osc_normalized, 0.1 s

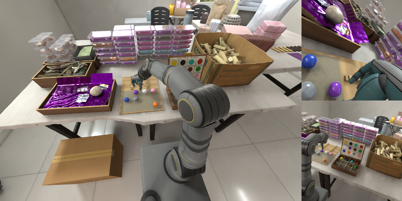R 498 170 70, 0 -1 -100, 72 70 -1, 25, tips 13 13 105, 13 65 106, 6 37 62. Base. Camera 15 149 525, 62 -9 -78, -14 -99 0

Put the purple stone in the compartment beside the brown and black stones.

[0.005, 0.002, -0.007, 0.000, 0.000, 0.000, 0.38, 0.000, 0.000, 0.000, 0.000, 0.000, 0.000, 0.000, 0.000, 0.000, 0.000, 0.000, 0.000]
